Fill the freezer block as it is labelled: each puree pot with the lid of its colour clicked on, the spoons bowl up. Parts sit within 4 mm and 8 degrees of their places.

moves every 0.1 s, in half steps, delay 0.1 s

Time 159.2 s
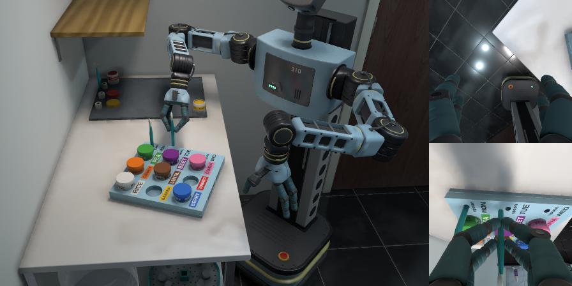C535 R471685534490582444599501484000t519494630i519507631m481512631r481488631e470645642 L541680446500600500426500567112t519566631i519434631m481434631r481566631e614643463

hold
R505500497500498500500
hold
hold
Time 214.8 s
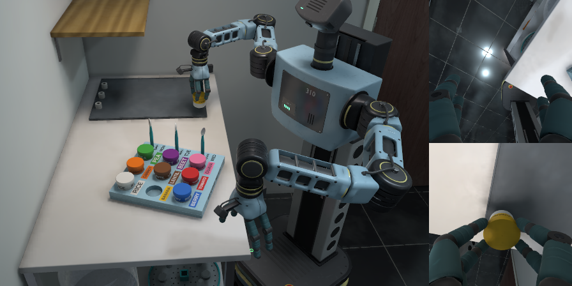C535 R490689604500600500468500595038t519475630i519529630m481529630r481475631e554636647 L523680415500600500442500581112t519566631i519434631m481434631r481566631e597642417

hold
hold
hold
hold
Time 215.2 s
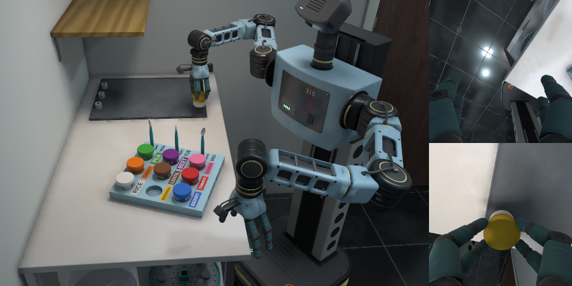C535 R490689604500600500468500595038t519475630i519529630m481529630r481475631e554636647 L523680416500600500442500581112t519566631i519434631m481434631r481566631e597642417

R502500501
hold
R502500501
hold
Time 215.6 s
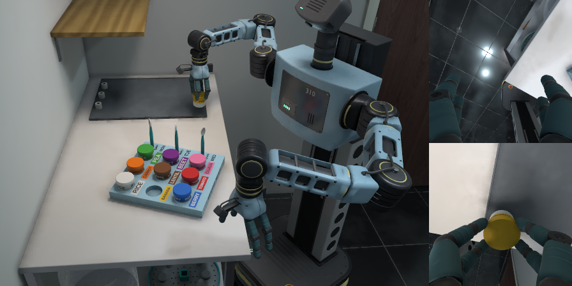C535 R490689604500600500468500595038t519475630i519529630m481529630r481475631e554636647 L523680416500600500442500581112t519566631i519434631m481434631r481566631e597642417

hold
R493496489e480510502
R480490477500498500500e459506504
R460480454500496500500e420502501
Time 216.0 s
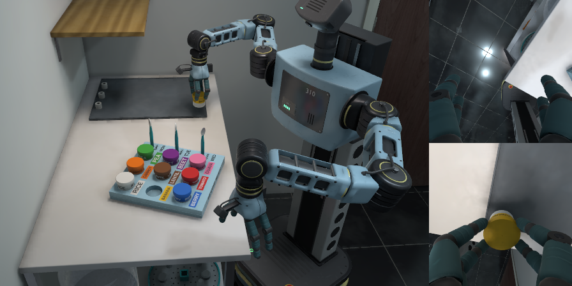C535 R490689603500600500468500595038t519475630i519529630m481529630r481475631e553636647 L523680416500600500442500581112t519566631i519434631m481434631r481566631e597643417

R442470432500494500500e385502494
R428464413499492502500e361508483
R422460406499492502500
R420460402499492502500
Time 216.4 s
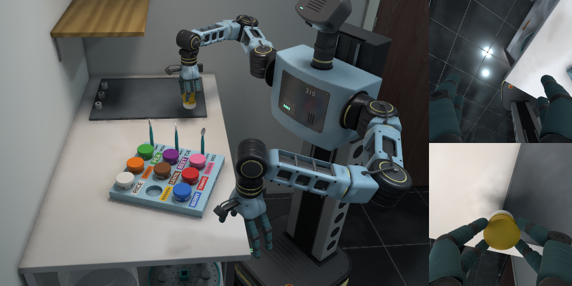C535 R479684592501600500464500593038t519475630i519529630m481529630r481475631e536637646 L523680416500600500442500581112t519566631i519434631m481434631r481566631e597642417

R418458400499490502500
R418458400499490502500
R419458399499490502500
R419460399499490502500
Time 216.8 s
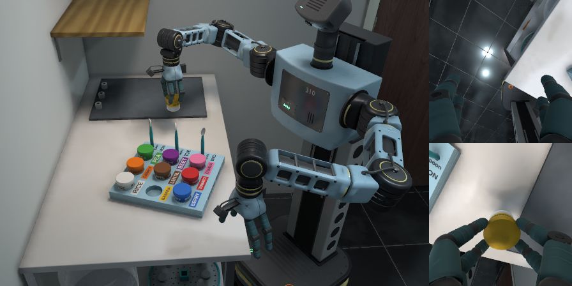C535 R465677575501600500459500591038t519475630i519529630m481529630r481475631e511639637 L523680416500600500442500581112t519566631i519434631m481434631r481566631e598642417

R419462399500490503500
R421462397500490503500
R423464394500490503500
R430470389499490502500
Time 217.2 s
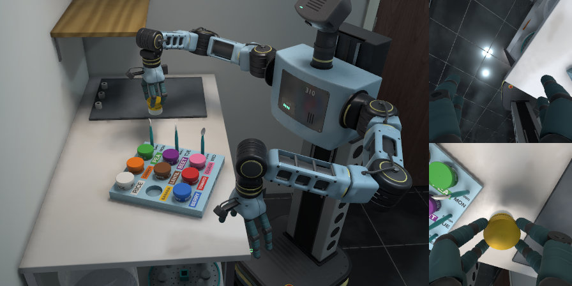C535 R451671557501600500454500589038t519475630i519529630m481529630r481475631e492641620 L523680416500600500442500581112t519566631i519434631m481434631r481566631e598642417

R436478384499488502500e447476377 Le496500499
R451490378499488504500e460464382
R466498374499488504500
R489510372499488504500
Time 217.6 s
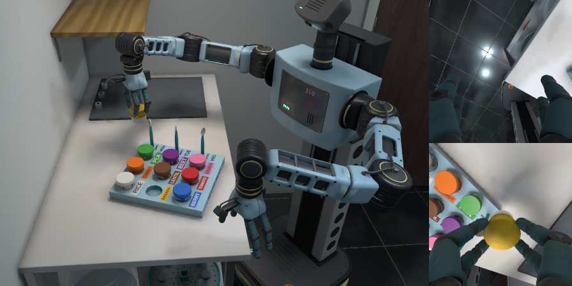C535 R440668537502600500448501585038t519475630i519529630m481529630r481475631e482639598 L523680415500600500442500581112t519566631i519434631m481434631r481566631e598642417

R507520371499488504500
R524528372499488504500
R535532375498488503500
R542536378499488502500
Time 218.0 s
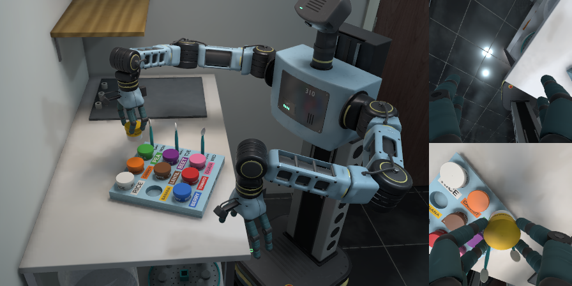C535 R441671514501600501442500582038t519475630i519529630m481529630r481475631e479637580 L523680415500600500442500581112t519566631i519434631m481434631r481566631e598642417

R547538379499488502500
R551542383499488502500
R555548388499488502500
R557552398499488502500
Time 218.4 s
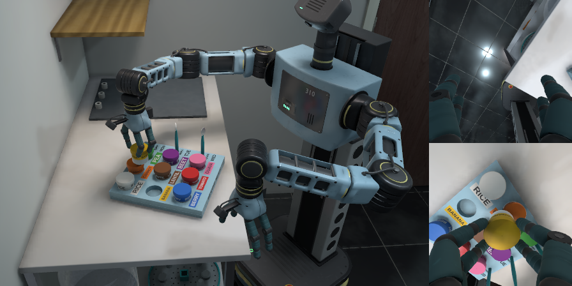C535 R449678493501600501437500577038t519475630i519529630m481529630r481475631e481638563 L523680415500600500442500581112t519566631i519434631m481434631r481566631e598642417

R556554409499488502500
R546544432
R533532455497494500500
R519516479
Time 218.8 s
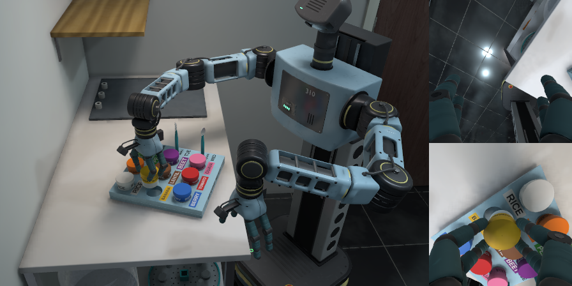C535 R458687478500600501432500573038t519475630i519529630m481529630r481475631e485641550 L523680415500600500442500581112t519566631i519434631m481434631r481566631e598642417

hold
R503500500499498502500
hold
hold
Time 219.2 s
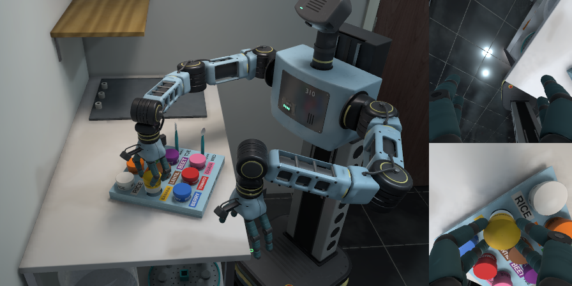C535 R459688476500600500431500572038t519475630i519529630m481529630r481475631e486642548 L523680415500600500442500581112t519566631i519434631m481434631r481566631e598642417

hold
hold
R502498504
R502498507
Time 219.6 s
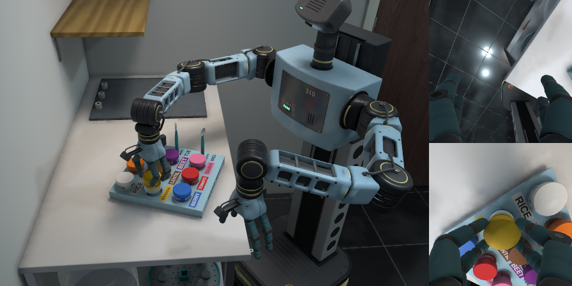C535 R459688476500600500431500572038t519475630i519529630m481529630r481475631e486642548 L523680415500600500442500581112t519566631i519434631m481434631r481566631e598642417

Rt499511498i501479495m501479495r501521493
hold
hold
hold
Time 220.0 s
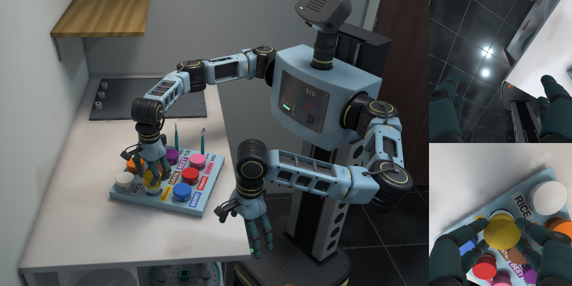C535 R459688476500600500431500572039t519475630i519529630m481529631r481475631e486642548 L523680415500600500442500581112t519566631i519434631m481434631r481566631e598642417

R502506504
R505514504500502500500
R505524504
R505528504
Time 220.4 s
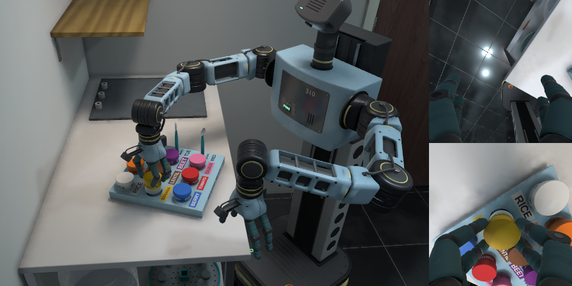C535 R460690476500600500431500573039t518475631i519529630m481529631r481475631e486643548 L523680415500600500442500581112t519566631i519434631m481434631r481566631e598642417

R503528502
R502524501
R502516501
hold
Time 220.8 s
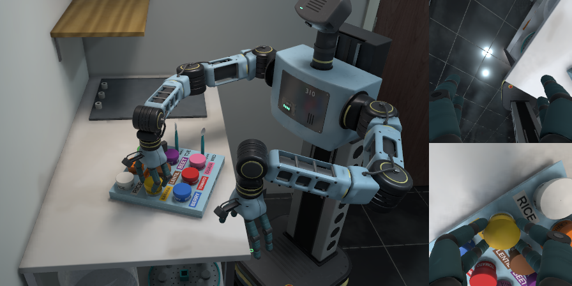C535 R460695476500600500431500573039t518475631i519529630m481529631r481475631e486645549 L523680415500600500442500581112t519566631i519434631m481434631r481566631e598642417

R502502504
hold
hold
hold
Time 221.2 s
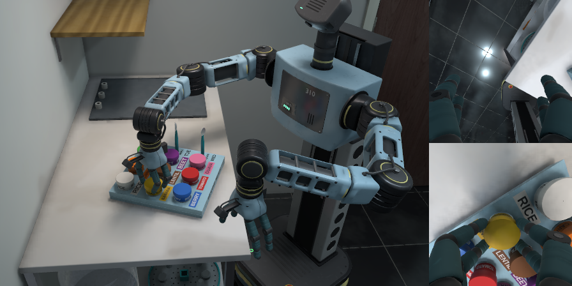C535 R460695476500600500431500573039t518475631i519529630m481529631r481475631e486645549 L523680415500600500442500581112t519566631i519434631m481434631r481566631e598642417

hold
Rt500507499i501489498m501488498r501512497
Rt500501500i500499500m500499500r500501500
Rt500498500i500502500m500502500r500498500
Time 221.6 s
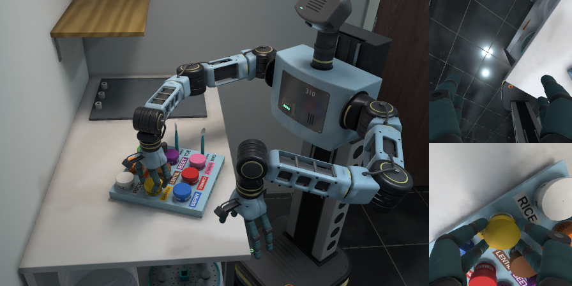C535 R460695476500600500431500573039t519474631i519530631m481530631r481475631e486645549 L523680415500600500442500581112t519566631i519434631m481434631r481566631e598642417

Rt500496500i500504500m500504500r500496500
Rt500491500i500507500m500507500r500491500
Rt500490500i500508500m500508500r500490500
Rt500493500i500504500m500503500r500493500
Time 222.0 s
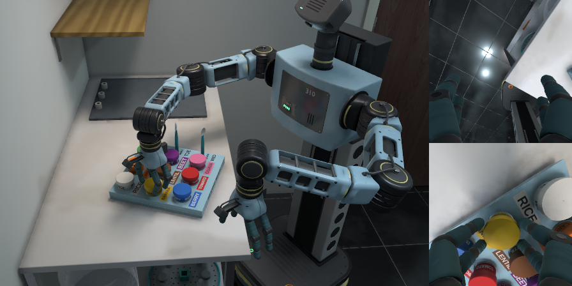C535 R460696477500600500431500573051t519468631i519535631m481535631r481468631e486645549 L523680415500600500442500581112t519566631i519434631m481434631r481566631e598642417

Rt500498500i500500501r500497500
Ri500498500
Rm500499500
hold
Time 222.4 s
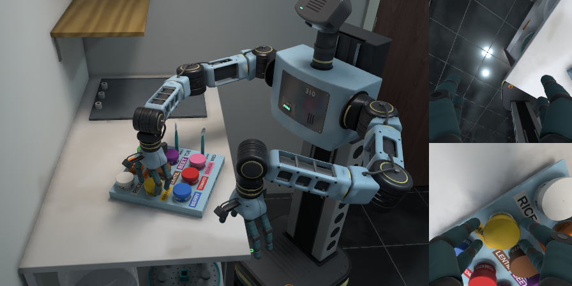C535 R460696477500600500431500573057t519464631i519537631m481537631r481464631e486645549 L523680415500600500442500581112t519566631i519434631m481434631r481566631e598642417

hold
R503484502
R506466502
R521442496
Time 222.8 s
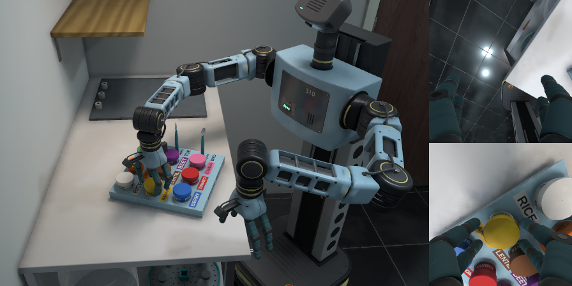C535 R460694477500600500431500573056t519464631i519536631m481537631r481464631e486645549 L523680415500600500442500581112t519566631i519434631m481434631r481566631e598642417

R541426494
R567412486
R585408483
R594408477
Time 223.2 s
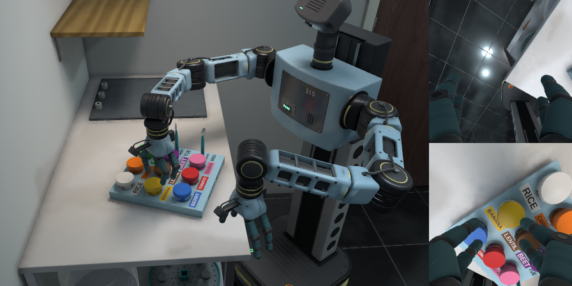C535 R467682475500600500431500573056t519464631i519536631m481537631r481464631e486640549 L523680415500600500442500581112t519566631i519434631m481434631r481566631e598642417

R593414479
R575432482e519456479
R553452491e515462484
R528474497
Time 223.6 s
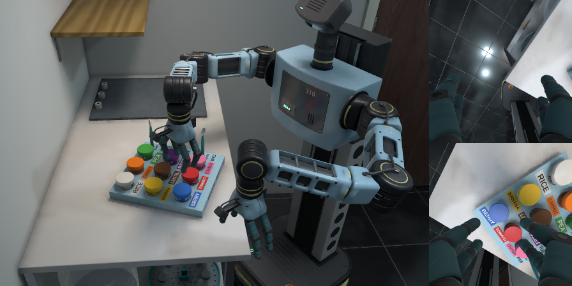C535 R482668471499600500431500573056t519464631i519536631m481537631r481464631e488634545 L523680415500600500442500581112t519566631i519434631m481434631r481566631e598642417

R513488500
hold
hold
hold
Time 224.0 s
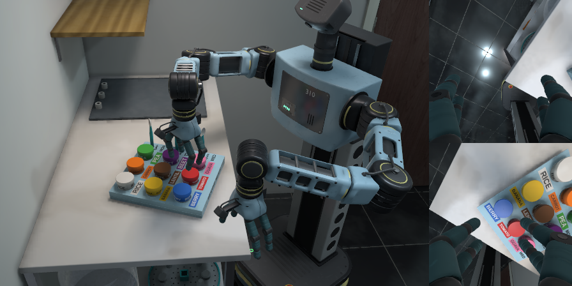C535 R484666470500600500431500573056t519464631i519536631m481537631r481464631e490630544 L523680415500600500442500581112t519566631i519434631m481434631r481566631e598642417

hold
hold
hold
hold
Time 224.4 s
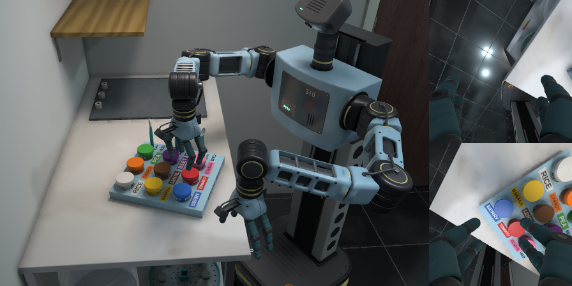C535 R484666470500600500431500573056t519464631i519536631m481537631r481464631e490630544 L523680415500600500442500581112t519566631i519434631m481434631r481566631e598642417

hold
hold
hold
hold
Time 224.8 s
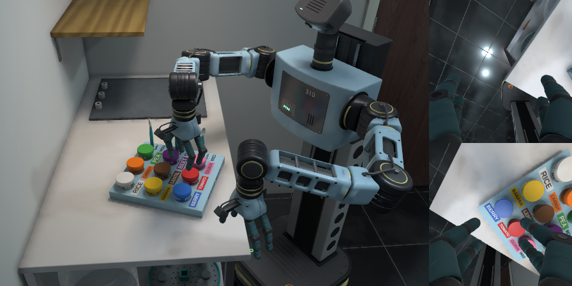C535 R484666470500600500431500573056t519464631i519536631m481537631r481464631e490630544 L523680415500600500442500581112t519566631i519434631m481434631r481566631e598642417

hold
hold
hold
hold
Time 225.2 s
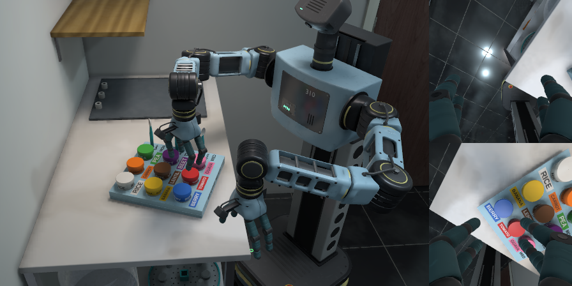C535 R484666470500600500431500573056t519464631i519536631m481537631r481464631e490630544 L523680415500600500442500581112t519566631i519434631m481434631r481566631e598642417

done
